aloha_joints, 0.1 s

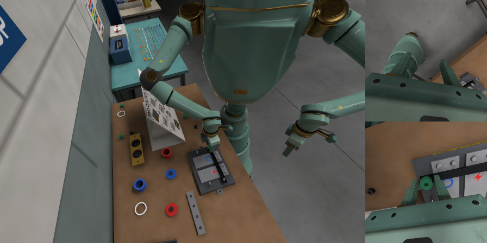R joints 70 26 -117 101 81 -71 -13, 334 -112 54, 0 0 -100, 87 50 0, 37. L joints 54 53 -82 118 90 -98 153, 337 225 142, 0 0 -100, 84 -54 0, 66. Torso joints 513. Base. Camera 802 -66 806, -61 -23 -76, -24 97 -10
[0.940, 0.921, -1.426, 2.059, 1.568, -1.706, 2.672, 0.60, 1.222, 0.453, -2.033, 1.756, 1.407, -1.246, -0.225, 0.33, 0.513, 0.000, 0.000, 0.000]

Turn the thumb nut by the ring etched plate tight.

[0.940, 0.921, -1.426, 2.059, 1.568, -1.706, 2.672, 0.60, 1.244, 0.445, -2.060, 1.756, 1.414, -1.224, -0.706, 0.33, 0.513, 0.000, 0.000, 0.000]
